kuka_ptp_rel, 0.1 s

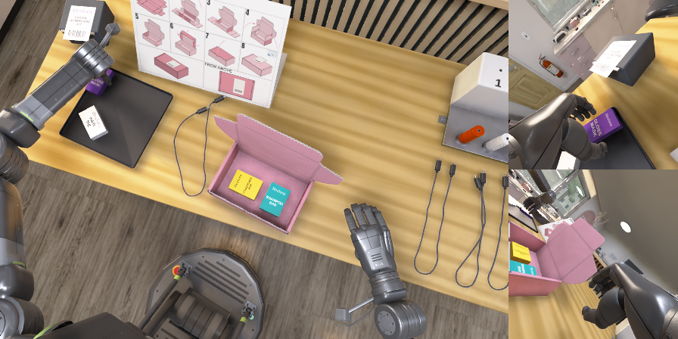R joints 19 58 -19 111 89 -31 -39, 499 -229 1024, 53 32 -78, 47 66 59, 36, tips 15 21 124, 21 72 126, 4 72 125, -12 73 122, -27 75 109. L joints 74 53 -84 56 49 -85 103, 523 584 905, 1 0 -100, 8 -100 0, 56, tips 15 -11 125, 21 -82 126, 4 -83 125, -12 -83 122, -28 -86 109. Torso joints 344. Base. Camera 333 -74 1823, 19 12 -97, 50 -86 -1

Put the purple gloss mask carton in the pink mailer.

R: GRIP(36.3)
L: PTP_REL {A1 -0.47, A2 -0.27, A3 0.04, A4 -0.36, A5 -0.09, A6 0.43, A7 0.21}
L: GRIP(56.7)
